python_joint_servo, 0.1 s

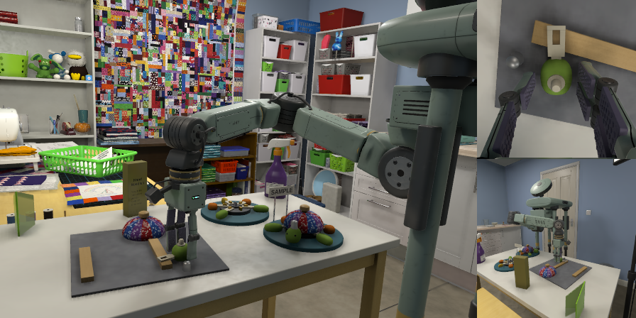R joints -9 107 -94 106 -75 83 14, 450 431 33, 0 -1 -100, 99 16 0, 51. Torso joints 556. Base. Camera -240 722 365, 84 -51 -18, -51 -86 5
arm.servo_j([-0.162, 1.860, -1.633, 1.844, -1.304, 1.442, 0.245])
arm.gripper.move(0.051)
torso.move(0.556)
base.move(0.000, 0.000, 0.000)

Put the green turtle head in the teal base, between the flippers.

arm.servo_j([-0.163, 1.853, -1.642, 1.848, -1.316, 1.433, 0.248])
